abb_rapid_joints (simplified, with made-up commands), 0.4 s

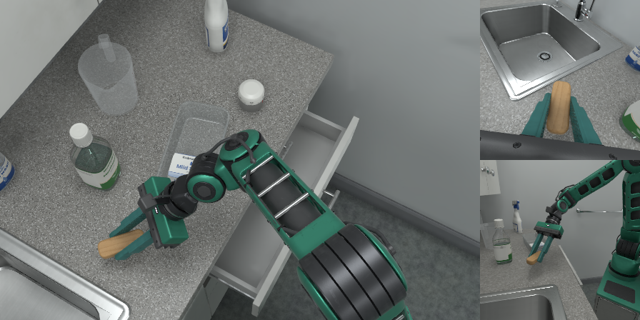R joints -75 15 -58 122 -59 15 141, 600 383 989, -4 72 -69, 100 6 1, 35. Camera 219 240 2054, 42 -12 -90, -27 -96 0
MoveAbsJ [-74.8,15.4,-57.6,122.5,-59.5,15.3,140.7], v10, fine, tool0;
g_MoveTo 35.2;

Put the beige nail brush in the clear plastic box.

MoveAbsJ [-69.4,11.9,-61.4,119.8,-59.3,20.2,144.3], v300, fine, tool0;
g_MoveTo 29.3;
